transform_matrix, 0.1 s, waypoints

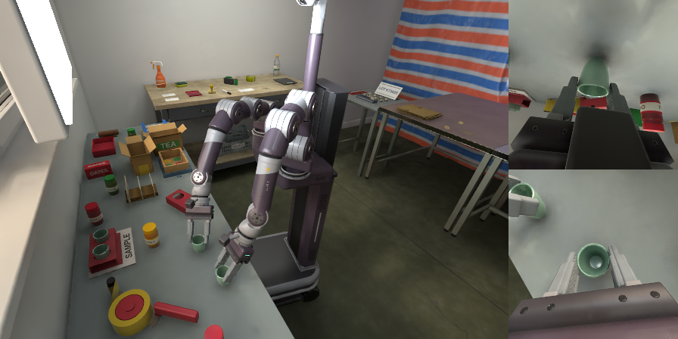R 461 290 56, 18 57 -80, 95 -31 0, 47. L 399 446 57, 53 15 -83, -27 96 0, 48. Base. Camera 468 978 775, -25 -81 -53, -96 28 2
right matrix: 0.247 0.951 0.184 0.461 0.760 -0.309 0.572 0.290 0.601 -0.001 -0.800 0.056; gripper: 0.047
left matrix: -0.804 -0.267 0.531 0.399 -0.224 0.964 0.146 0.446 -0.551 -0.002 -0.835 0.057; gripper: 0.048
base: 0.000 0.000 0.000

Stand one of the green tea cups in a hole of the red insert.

right matrix: 0.248 0.951 0.186 0.458 0.759 -0.310 0.573 0.280 0.603 -0.001 -0.798 0.106; gripper: 0.041
left matrix: -0.823 -0.168 0.543 0.396 -0.141 0.986 0.091 0.437 -0.550 -0.001 -0.835 0.097; gripper: 0.042
